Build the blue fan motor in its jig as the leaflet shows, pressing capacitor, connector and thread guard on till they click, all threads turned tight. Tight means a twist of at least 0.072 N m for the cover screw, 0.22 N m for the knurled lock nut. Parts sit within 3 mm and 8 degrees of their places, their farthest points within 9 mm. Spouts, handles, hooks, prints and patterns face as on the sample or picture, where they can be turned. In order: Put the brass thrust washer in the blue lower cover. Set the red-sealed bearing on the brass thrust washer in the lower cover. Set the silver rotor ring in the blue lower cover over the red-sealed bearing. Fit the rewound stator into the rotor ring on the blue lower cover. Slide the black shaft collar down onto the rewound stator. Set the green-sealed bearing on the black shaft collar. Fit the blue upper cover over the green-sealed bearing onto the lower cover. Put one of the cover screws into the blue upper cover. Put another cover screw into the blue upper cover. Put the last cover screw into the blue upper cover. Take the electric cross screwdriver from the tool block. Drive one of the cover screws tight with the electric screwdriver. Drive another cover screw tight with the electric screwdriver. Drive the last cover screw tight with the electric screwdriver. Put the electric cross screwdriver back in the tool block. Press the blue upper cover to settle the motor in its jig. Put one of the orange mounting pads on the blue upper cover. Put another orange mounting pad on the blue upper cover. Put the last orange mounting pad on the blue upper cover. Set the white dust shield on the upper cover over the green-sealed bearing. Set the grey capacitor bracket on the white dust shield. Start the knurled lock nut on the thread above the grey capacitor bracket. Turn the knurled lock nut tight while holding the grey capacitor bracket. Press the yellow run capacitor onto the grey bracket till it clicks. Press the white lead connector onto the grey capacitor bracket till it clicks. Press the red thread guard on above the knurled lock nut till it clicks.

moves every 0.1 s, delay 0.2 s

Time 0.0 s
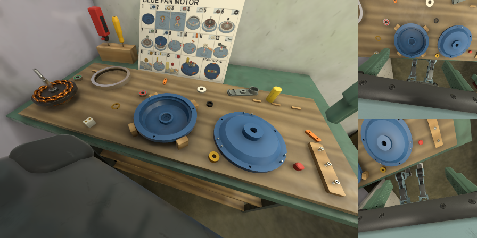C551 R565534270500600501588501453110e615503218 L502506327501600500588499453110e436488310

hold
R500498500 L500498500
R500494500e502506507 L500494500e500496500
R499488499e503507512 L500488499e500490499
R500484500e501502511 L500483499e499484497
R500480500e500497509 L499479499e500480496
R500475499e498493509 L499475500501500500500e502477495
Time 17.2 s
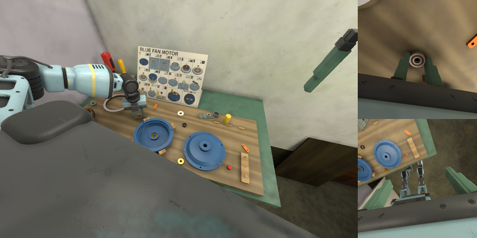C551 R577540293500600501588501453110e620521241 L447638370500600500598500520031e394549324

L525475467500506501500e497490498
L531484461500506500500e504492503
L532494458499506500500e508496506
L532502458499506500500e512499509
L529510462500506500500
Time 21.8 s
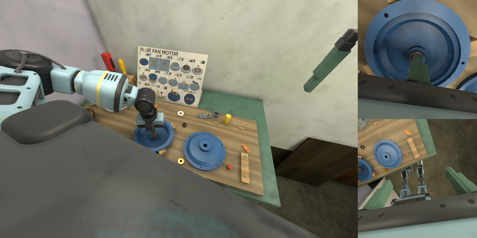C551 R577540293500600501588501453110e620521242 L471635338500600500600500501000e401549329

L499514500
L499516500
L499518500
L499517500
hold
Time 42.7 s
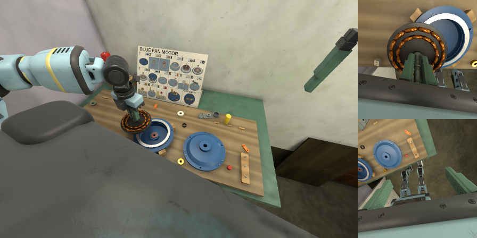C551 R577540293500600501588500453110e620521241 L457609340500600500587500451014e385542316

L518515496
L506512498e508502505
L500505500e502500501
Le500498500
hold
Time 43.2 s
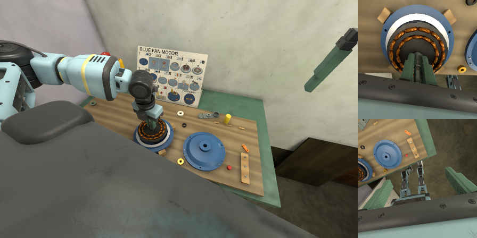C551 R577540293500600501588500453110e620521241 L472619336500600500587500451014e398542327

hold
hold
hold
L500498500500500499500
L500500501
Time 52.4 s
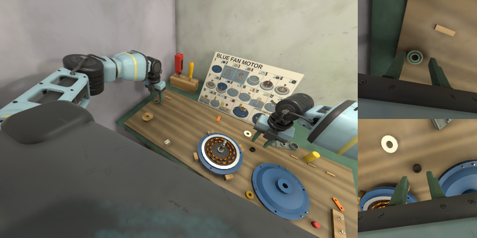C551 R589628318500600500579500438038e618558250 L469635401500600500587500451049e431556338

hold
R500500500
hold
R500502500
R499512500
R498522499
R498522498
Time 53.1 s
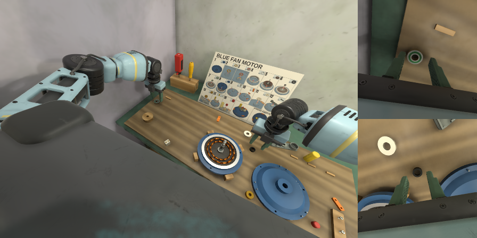C551 R589632319500600500579500438038e617560250 L469635401500600500587500451049e431556338

R499517499
R500509500
hold
R500500500
R500500500500500501481
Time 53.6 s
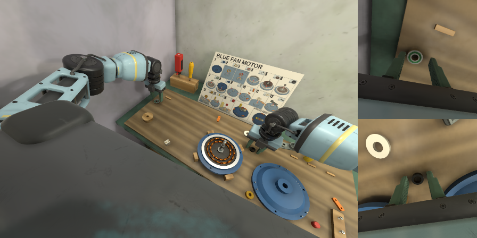C551 R589641318501600500579500438038e616564251 L469635401500600500587500451049e431556338

hold
hold
hold
hold
R500500500500501499495
hold
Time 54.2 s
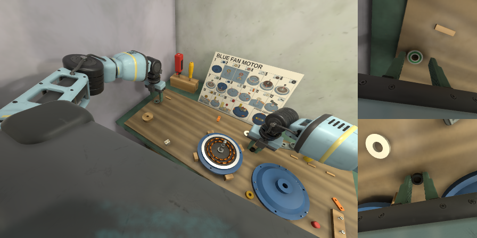C551 R589641318500600500579500438023e616564250 L469635401500600500587500451049e431556338

R500500500500500500500
hold
R500499500
R498491500
R496480500
R488469498
R479462497
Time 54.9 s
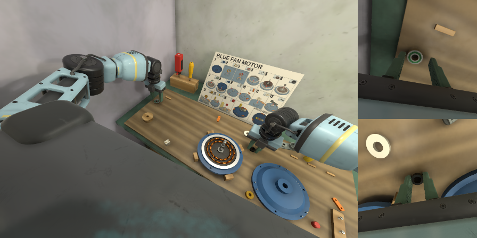C551 R588639318500600500578500438023e616563250 L469635401500600500587500451049e430556338

R471460496
R466461496
R462463496
R460466495e487480514
R457468495
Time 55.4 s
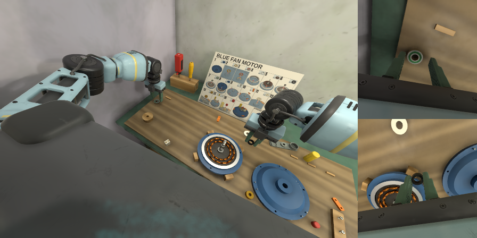C551 R574617316500600500578500438023e615552254 L469635401500600500587500451049e431556338

R456472495
R459484494
R464493495
R479505498
R493512500
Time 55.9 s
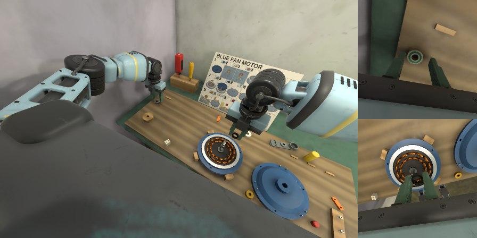C551 R553604314500600500578500438023e607546262 L469636401500600500587500451049e431556339

R499510500
hold
R500500500500499500500
hold
hold
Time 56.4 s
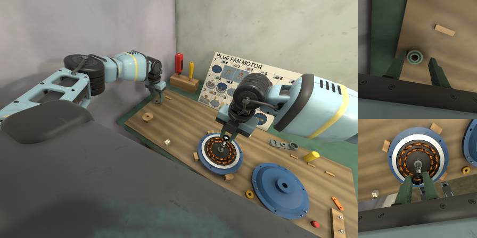C551 R547607314500600500578500438023e604548264 L469635401500600500587500451049e431556339

hold
R501503499
R501506498
R500508498
R500509499
R500516500
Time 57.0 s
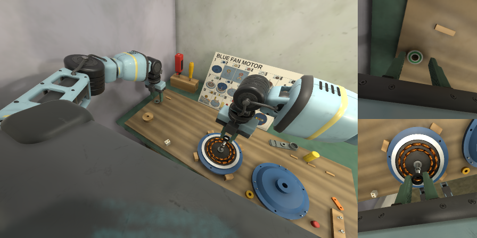C551 R547609314500600500579500438023e605549264 L469635401500600500587500451049e431556339

R500523500
R500526500
R500526500
R500526500
R500524500
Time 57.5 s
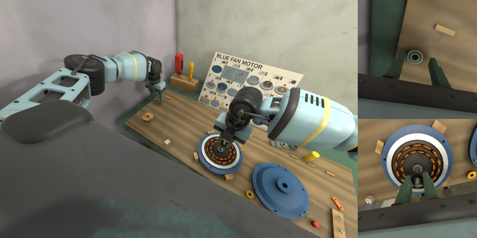C551 R548620313500600500579500438023e604555264 L469635401500600500587500451049e431556339

R500517500
R500508500
R500503500
hold
hold
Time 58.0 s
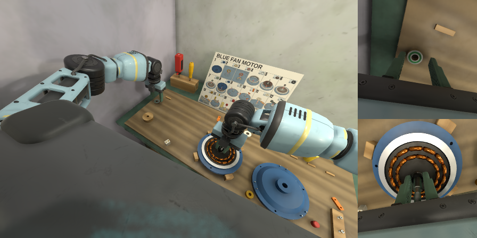C551 R548629313500600500579500438023e603560264 L469635401500600500587500451049e431556339

hold
R500501500500500500510 L498502499
R500501500500500500509 L496505499
L496508499
L499509500
L500510500
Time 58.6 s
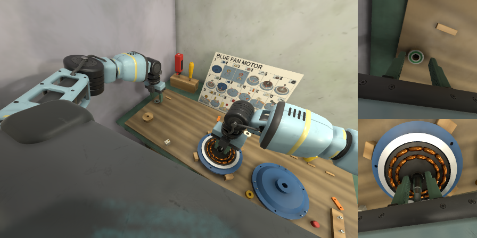C551 R548629313500600500579500438032e603560264 L468637401500600500587500451049e430557338

L500509500
L500505500
hold
L500500500
L500501500500500500460
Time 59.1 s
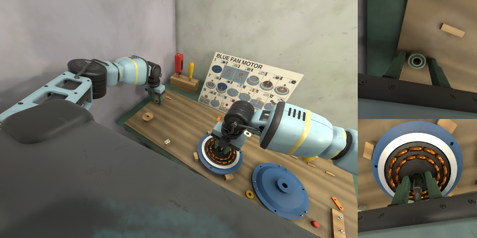C551 R548629313500600500579500438032e603560264 L468641401500600500587500451049e431559338

L500501500500500500460
L500500500500500500460
hold
hold
hold
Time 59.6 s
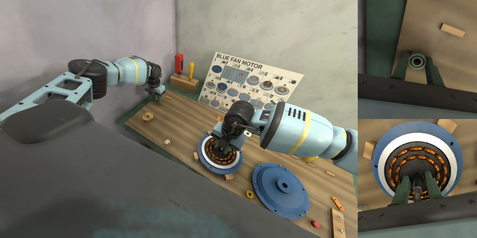C551 R548629313500600500579500438032e603560264 L468641401500600500587500451033e431559338

R500487500 L502491498
R500473500 L506481494
R500459500 L514474485
R501452498 L522473475e488478500
R508452493 L528474469e491478500
R517458486 L531476466e495483500
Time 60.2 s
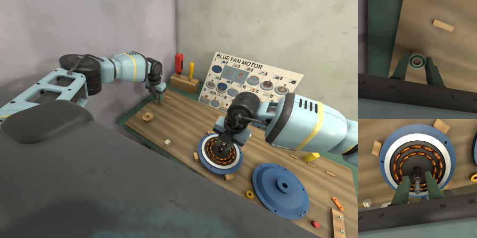C551 R548618313500600500579500438032e604554264 L471634398500600501587500451033e428554338

R529469478 L532478465e499486500
R538480471 L533479465e503486501
R542488467e535491461 L533481464e507488501
R543492466 L533482464e510489502
R542493466 L534481464e515489502
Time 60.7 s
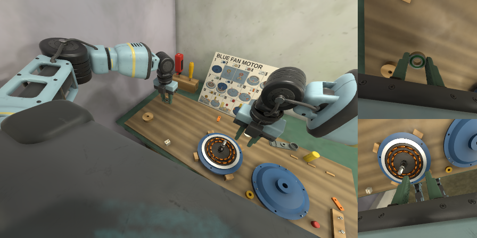C551 R561597302500600501579501438032e620542248 L490620377500600501587500451033e426543338

R543497466 L534484463e517491502
R543498467 L534484464e520491502
R543502466 L534486463e522491501
R541505467 L534486463e525490501
R538509470 L534486463
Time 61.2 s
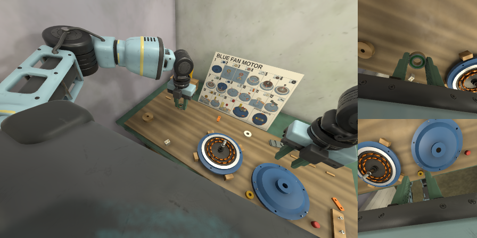C551 R585595282500600501579501438032e634542220 L508610356500600500587500451033e436537339

R527514478 L533489463
R517514487 L535487463
R507510494 L535490463500500500500e535491495
R502503499 L535491463e537491493
L535493462e538494492
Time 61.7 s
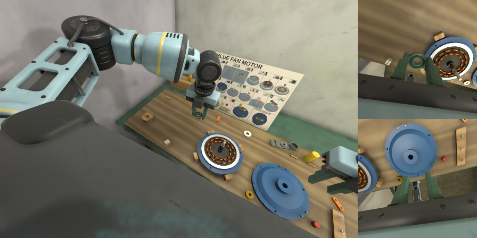C551 R599600270500600500579500438032e637545204 L525604337500600500587500451033e449534339

L534498463e537498491
L530502467
R500499500 L524507474
L514514485
L505515495
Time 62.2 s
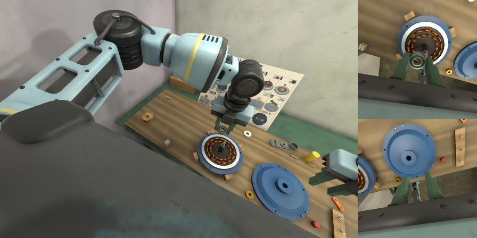C551 R600601270500600500579500438032e637545204 L543602317500600500587500451033e469531334

L500510500
hold
hold
hold
L499502499
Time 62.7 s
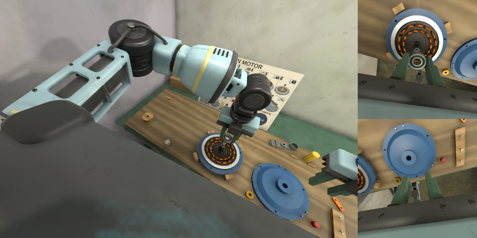C551 R600601270500600500579500438032e637546204 L547607313500600500587500451033e474535333

L498505499
L498507499
L499508500
L500514500
L500519500
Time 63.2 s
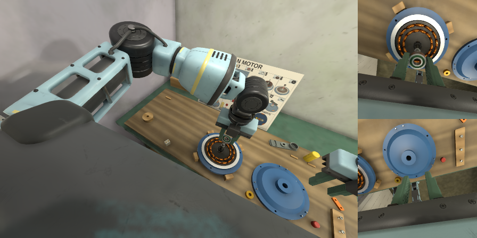C551 R600601270500600500579500438032e637546204 L546610313500600500587500451033e474537333

L500521500e504509499
L500521500e504508499
L501521500
L500522499
L500522499
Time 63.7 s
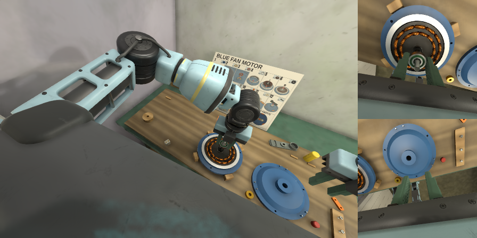C551 R600601270500600500579500438032e637546204 L547621313500600500587500451033e476542333

L500522500
L499524500
L499519500
L499515500
hold
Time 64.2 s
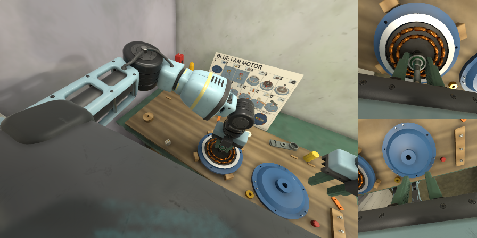C551 R600602270500600500579500438032e637546204 L547627313500600500587500451033e477546333

hold
L499506499
L499502499500500500510
L499501499
hold
L500499500
